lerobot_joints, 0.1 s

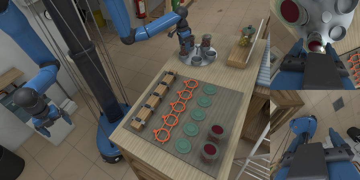R joints 17 -16 128 0 -112 -17, 315 -288 135, 0 0 -100, 0 -100 0, 94. L joints 72 0 104 0 -96 0, 197 585 91, 4 13 -99, 95 -30 0, 80. Torso joints 830. Base. Camera 871 -75 719, -65 23 -73, 51 84 -19
{"right_j1.pos": 17.1, "right_j2.pos": -15.9, "right_j3.pos": 127.5, "right_j4.pos": 0.0, "right_j5.pos": -111.5, "right_j6.pos": -17.0, "right_grip.pos": 100, "left_j1.pos": 72.3, "left_j2.pos": 0.3, "left_j3.pos": 103.7, "left_j4.pos": -0.2, "left_j5.pos": -95.9, "left_j6.pos": 0.2, "left_grip.pos": 85, "t1.pos": 830.3, "forward.pos": 0.0, "left.pos": 0.0, "turn_left.pos": 0.0}

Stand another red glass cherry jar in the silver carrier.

{"right_j1.pos": 17.1, "right_j2.pos": -15.9, "right_j3.pos": 127.5, "right_j4.pos": 0.0, "right_j5.pos": -111.5, "right_j6.pos": -17.0, "right_grip.pos": 100, "left_j1.pos": 72.2, "left_j2.pos": 0.3, "left_j3.pos": 104.4, "left_j4.pos": -0.2, "left_j5.pos": -96.7, "left_j6.pos": 0.2, "left_grip.pos": 85, "t1.pos": 830.4, "forward.pos": -0.1, "left.pos": 0.1, "turn_left.pos": 0.0}
